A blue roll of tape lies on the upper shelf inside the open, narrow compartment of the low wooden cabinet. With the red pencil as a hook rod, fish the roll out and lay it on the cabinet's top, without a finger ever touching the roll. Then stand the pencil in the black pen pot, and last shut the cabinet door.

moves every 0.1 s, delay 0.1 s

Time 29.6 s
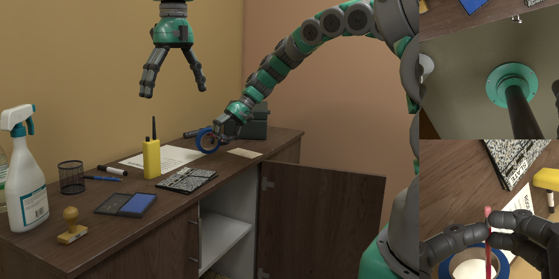C516 R509585555440576476435436459000t500491631i512507633m488506633e583493534 L481527451500600500578500563126t500575645i512426647m488426647e521432409

R499503501501500501500
R499506502503500502500
R499509503506500503500
R498512503507500504500
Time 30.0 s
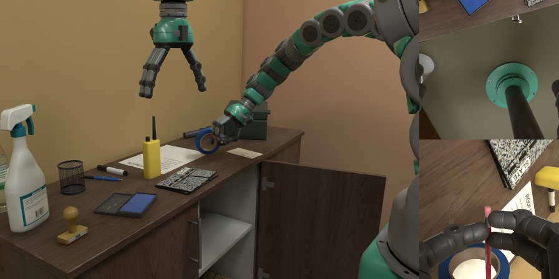C516 R509587556439576478436436457000t500491631i512507633m488506633e583493534 L481527451500600500578500563126t500575645i512426647m488426647e521432409

R499513499506500504500
R502511496505500503500
R506508489503500501500
R509507483
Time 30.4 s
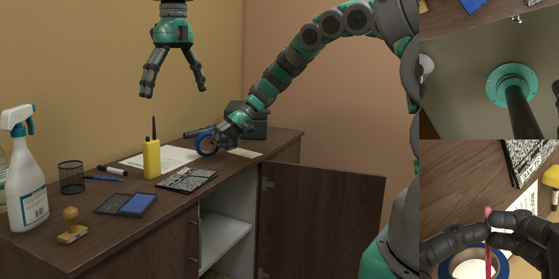C516 R509591556435574484439437452000t500491631i512507633m488506633e582495532 L481527451500600500578500563126t500575645i512426647m488426647e521432409

R510506481499500499500
R510506481498500498500e497494494
R510507481495500497500
R509508481492500495500
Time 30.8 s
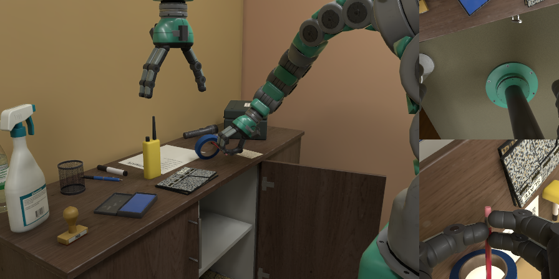C516 R513595547436575483438437453000t500491631i512507633m488506633e581493527 L481527451500600500578500563126t500575645i512426647m488426647e521432409

R509511483489499493500
R508511484487499493500
R507509489486500493500 L500500500
R504506492486500493500
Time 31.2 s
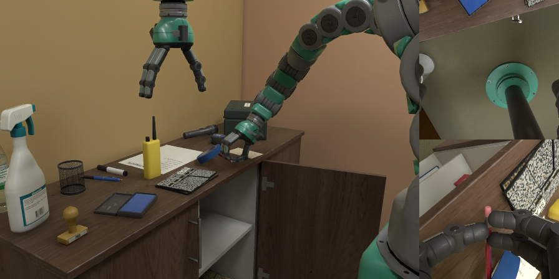C516 R517599540443576470433436464000t500491631i512507633m488506633e581496529 L481527451500600500578500563126t500575645i512426647m488426647e521432409

R505503493486500493500
R504498493489500494500
R507496489492500497500
R508497485496500499500
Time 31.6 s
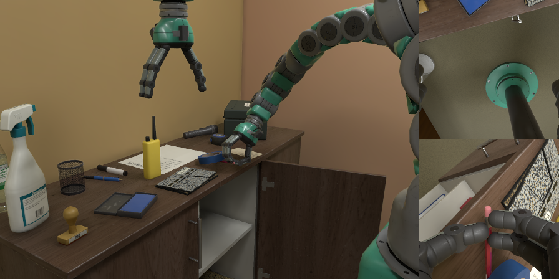C516 R519599536450575456426437476000t500491631i512507633m488506633e582501534 L481527451500600500578500563126t500575645i512426647m488426647e521432409

R510498482498500499500
R511499480
R510499480499500499500
R510499480498499499500
